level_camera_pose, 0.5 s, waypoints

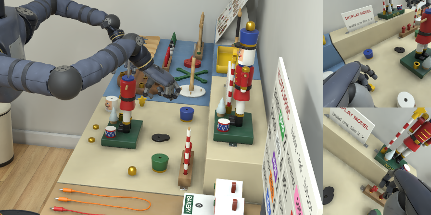R 38 744 1645, -1 100 5, 100 1 -7, 34, tips 16 13 109, 15 80 110, 6 44 74, -10 40 65, -22 39 60. L -113 812 2043, -16 90 -41, -93 1 37, 46, tips 15 -5 124, 15 -88 125, 6 -43 74, -10 -40 66, -22 -39 59. Base. Camera 953, 2 42 90, 100 -5 0
R509686661499600505600501493034t500500500i500500500m500500500r500500500l500500500 L472703761484590459407501537046t500500500i500500500m500500500r500500500l500500500 B500500500

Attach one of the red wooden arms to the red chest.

R535697649498598480599500489034r500500501 Lt500501500r500500499
